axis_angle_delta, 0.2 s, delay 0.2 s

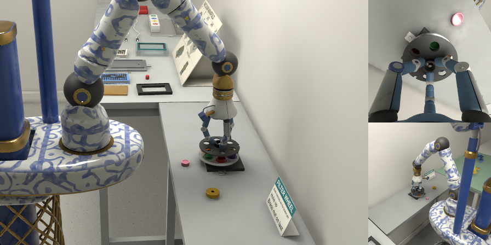R 459 -9 71, 1 -1 -100, -22 98 -1, 24, tips 0 -19 146, 17 10 146, -18 11 146. Base. Camera 161 -1380 817, 12 89 -44, 99 -12 4

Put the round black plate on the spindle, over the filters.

position: 0.0 0.0 -1.3; rotation: -0.14 -0.82 0.56 0.5; gripper: 0.9; thumb: 0.0 2.3 -1.2; index: -2.6 -1.5 -1.7; middle: 2.8 -1.7 -1.9
base: 0.0 0.0 0.0
